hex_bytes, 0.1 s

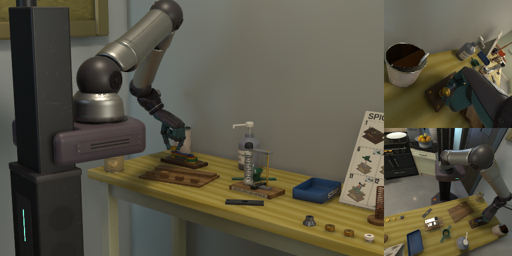R -64 454 1970, 0 100 1, 97 0 -24, 8, tips 12 30 123, 16 62 124, 6 44 67, -10 40 59, -21 40 53. Base. Camera 1281, 0 19 98, 100 0 0

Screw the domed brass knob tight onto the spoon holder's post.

8067FF8017FF8038C3FFF800800800800800800800800800800800800800800800800800800
